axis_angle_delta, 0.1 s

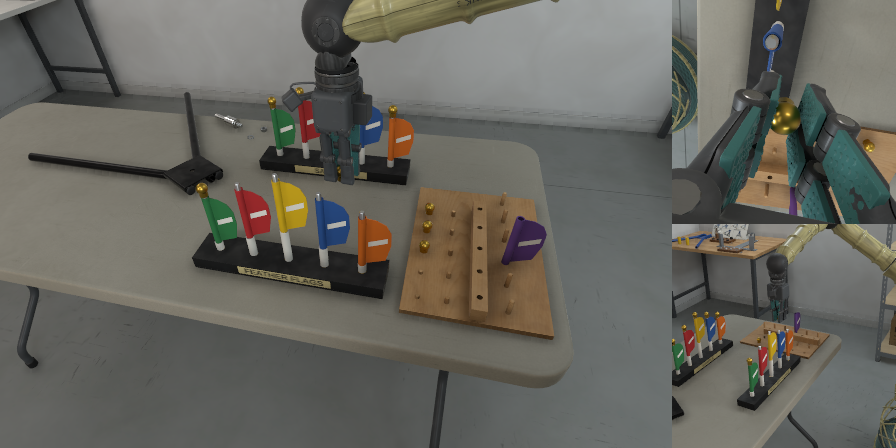R 763 -127 998, -1 0 -100, 68 -74 0, 17. Camera 235 129 1394, 68 -31 -66, -45 -89 -5

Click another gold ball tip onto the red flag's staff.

position: 2.9 4.3 2.0; rotation: 0.07 -0.23 0.97 2.1; gripper: 0.0
